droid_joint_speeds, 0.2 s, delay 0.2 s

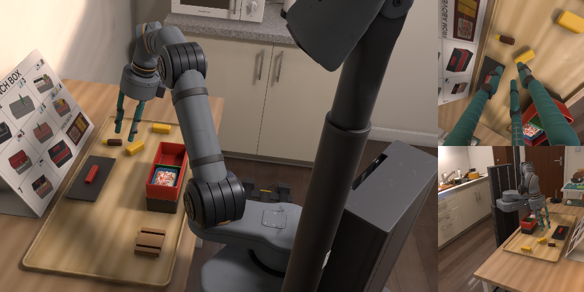R joints -31 56 39 69 -9 80 115, 645 -55 922, 17 17 -97, 22 -97 -13, 40. Torso joints 667. Base. Camera -215 601 1672, 50 -63 -59, -75 -66 7

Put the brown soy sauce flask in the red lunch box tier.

[0.25, -0.30, 0.35, -0.38, 0.14, -0.04, -0.05, 0.69, 0.000, 0.000, 0.000, 0.00]
